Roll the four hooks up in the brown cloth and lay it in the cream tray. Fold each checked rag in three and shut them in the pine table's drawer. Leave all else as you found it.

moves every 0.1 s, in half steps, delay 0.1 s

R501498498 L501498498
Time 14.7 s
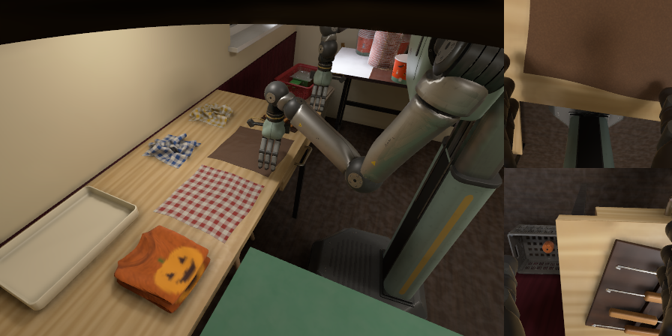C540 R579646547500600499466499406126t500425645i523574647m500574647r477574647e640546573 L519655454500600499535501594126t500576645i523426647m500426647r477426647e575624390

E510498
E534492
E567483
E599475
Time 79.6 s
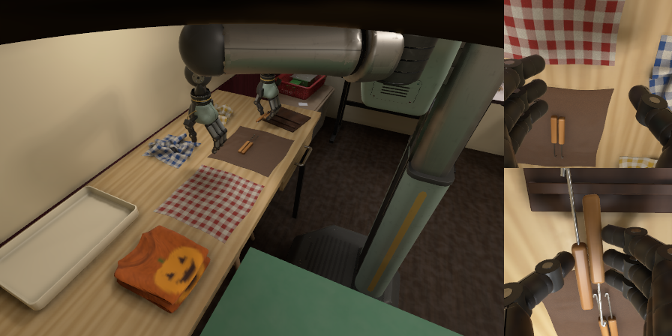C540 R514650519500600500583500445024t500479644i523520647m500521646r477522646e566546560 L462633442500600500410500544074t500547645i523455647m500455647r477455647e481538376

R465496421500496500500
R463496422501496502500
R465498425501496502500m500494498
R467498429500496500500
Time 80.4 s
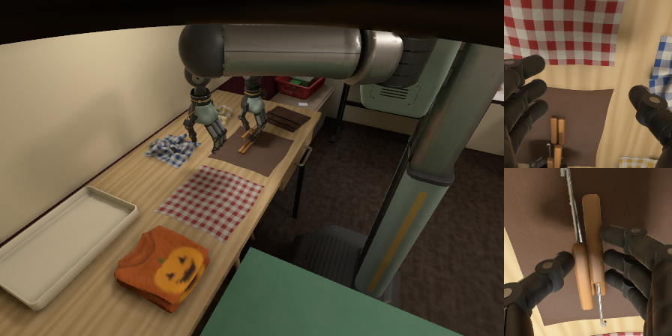C540 R500649489500600500586500449024t500479644i523520647m500521646r477522646e546550537 L462633441500600500410500544074t500547645i523455647m500455647r477455647e481538376

R487498470
R491502477501498502500
R494506482
R496512486
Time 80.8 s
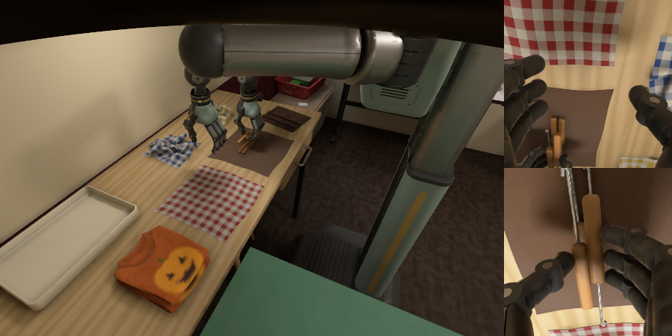C540 R497650484500600501587500451024t500479644i523520647m500521646r477522646e543550533 L462633441500600500410500544074t500547645i523455647m500455647r477455647e481538376

R496516489
R498518492
R499516494
R501512497
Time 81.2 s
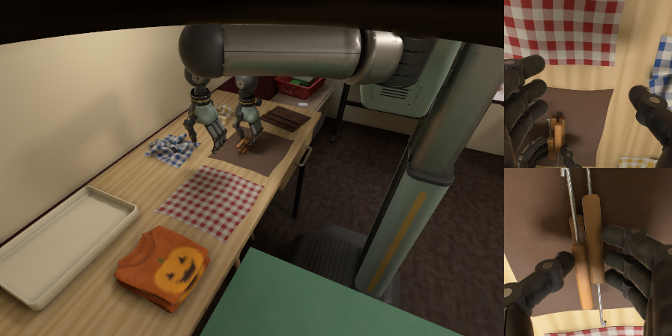C540 R496654481500600501587500451024t500479644i523520647m500521646r477522646e541553529 L462633441500600500410500544074t500547645i523455647m500455647r477455647e481538376

R503508501
R503508501
R503506501
R503504501
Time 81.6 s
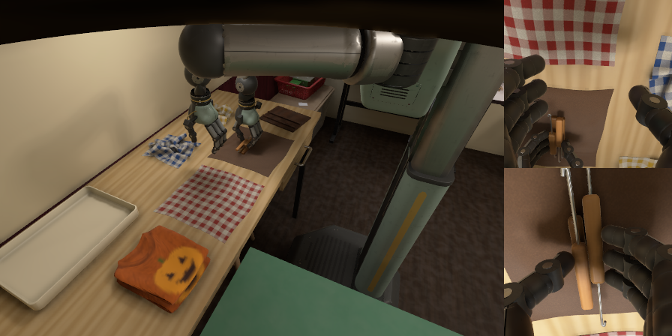C540 R496656481500600501587500451024t500479644i523520647m500521646r477522646e541554529 L462633441500600500410500544074t500547645i523455647m500455647r477455647e481538376

R503504501
hold
hold
hold
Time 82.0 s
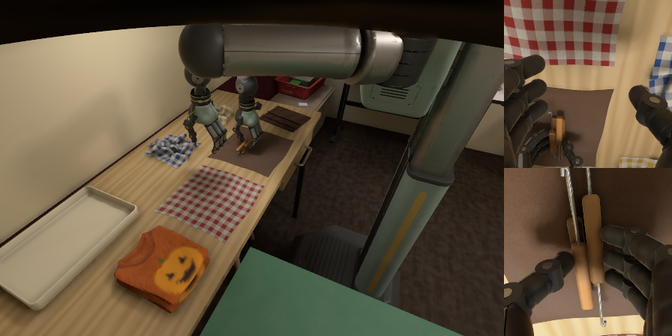C540 R496657481500600501587500451024t500479644i523520647m500521646r477522646e541555528 L462633441500600500410500544074t500547645i523455647m500455647r477455647e481538376

hold
hold
R504498502
hold
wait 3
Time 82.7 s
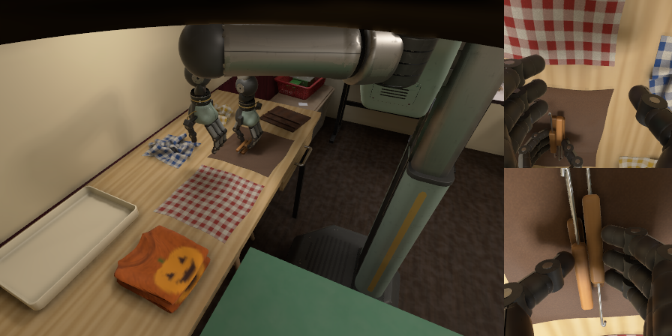C540 R496657481500600501587500451024t500479644i523520647m500521646r477522646e541555529 L462633441500600500410500544074t500547645i523455647m500455647r477455647e481538376

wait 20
Rr500494498
hold
hold
Rr500495499
hold
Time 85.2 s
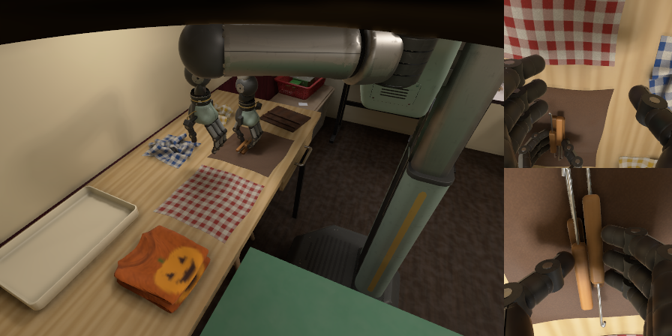C540 R496657481500600501587500451024t500479644i523520647m500521646r477521646e541555529 L462633441500600500410500544074t500547645i523455647m500455647r477455647e481538376

hold
hold
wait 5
R503500501
R503502501
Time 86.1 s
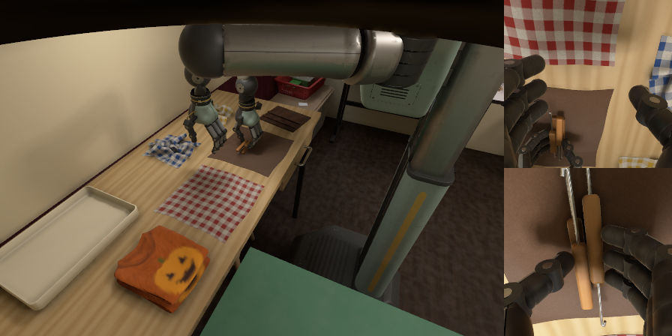C540 R496657481500600501587500451024t500479644i523520647m500521646r477521646e541555529 L462633441500600500410500544074t500547645i523455647m500455647r477455647e481538376

R503502501
R503502501
R503502501
Rr500494498
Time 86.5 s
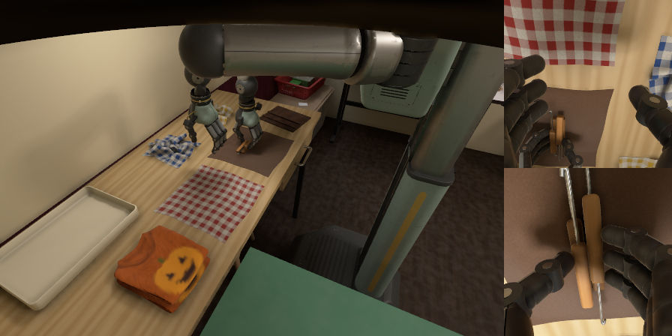C540 R496658481500600501587500451024t500479644i523520647m500521646r477522646e541555528 L462633441500600500410500544074t500547645i523455647m500455647r477455647e481538376

hold
Rm500495499
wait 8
Rt500507498i500496499m500496499r500496499
Rt500508497m500495498r500495498
Rt500504499i500498499m500498499r500498499
Rt500501500i500500501m500500501r500499500
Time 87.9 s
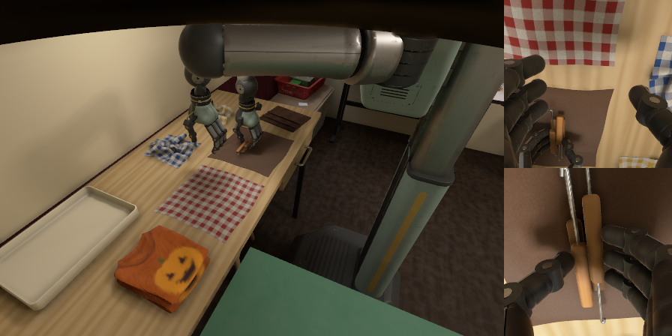C540 R496658481500600501587500451024t500479644i523520647m500521646r477521646e541555528 L462633441500600500410500544074t500547645i523455647m500455647r477455647e481538376

Rt500499500i500501500m500501500r500501500
Rt500501500
Rt500500499
Rt500499500i500501500m500501500r500501500
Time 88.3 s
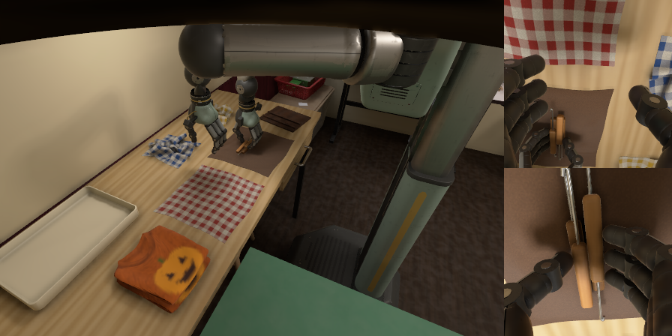C540 R496658481500600501587500451027t500477645i523522647m500522646r477523646e541555528 L462633441500600500410500544074t500547645i523455647m500455647r477455647e481538376

Rt500495500i500505500m500505500r500504500
Rt500495500
Rm500503500
hold
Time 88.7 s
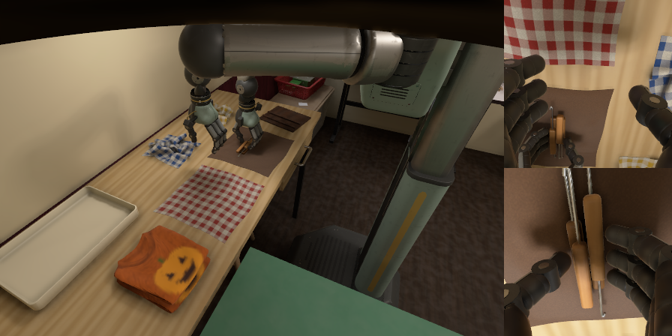C540 R496658481500600501587500451035t500474645i523526647m500526646r477526646e541555529 L462633441500600500410500544074t500547645i523455647m500455647r477455647e481538376

hold
Rt500499500m500501500
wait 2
R503490501e499490498 L505502509t500498500i500502500m500502500r500502500e500496512
R503480501e498484501 L506506515t500495500e497494523
R503476501 L509508520t500498500i500501500m500501500r500501500e498494524
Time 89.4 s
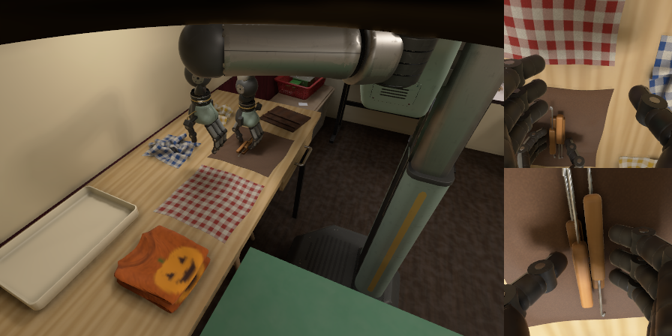C540 R496657481500600501587500451038t500472645i523527647m500527646r477527646e541554529 L462634442500600500410500544074t500547645i523455647m500455647r477455647e481537376

R503474501 L510510522t500496500i500504500m500504500r500504500e498496529
R501478502 L511510526t500496500i500505500m500505500r500505500
R501484502m500499500 L512512528t500495500
R501492506 L512514528500502500500t500495500i500505500m500505500r500505500
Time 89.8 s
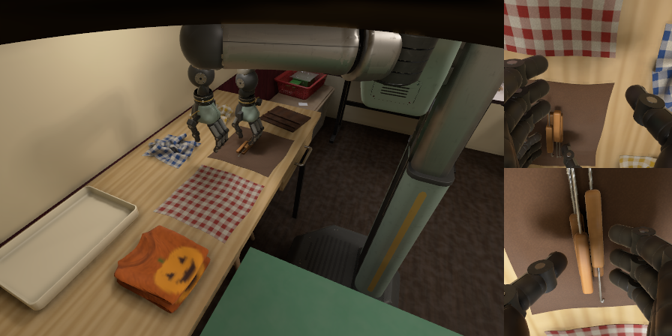C540 R496652481500600500587500451038t500472645i523527647m500527646r477527646e541551529 L463636447500600500410500544067t500543645i523458647m500458647r477458647e481536382

R499496514500498500500 L511514531t500495500i500502500m500502500r500502500
R496498525 L514516531t500486498i500507499m500507499r500507499
R493498535t500501500i500499500r500499500 L514516531t500498500i500502500m500502500r500502500
R490498543t500502500i500498499 L512516532t500497500i500505500m500505500r500505500
